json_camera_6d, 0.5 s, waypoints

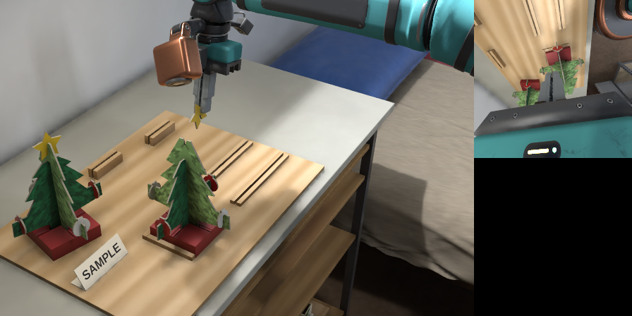R -61 -94 1193, -11 90 43, 85 31 -43, 3. Camera 842, 1 -82 -57
{"arm": {"position": [-0.061, -0.094, 1.193], "rotation": [0.517, -0.317, 0.795, 0.849, 0.306, -0.431], "gripper": 0.003}}

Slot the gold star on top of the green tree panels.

{"arm": {"position": [-0.084, -0.081, 1.107], "rotation": [0.525, -0.487, 0.698, 0.851, 0.305, -0.427], "gripper": 0.000}}
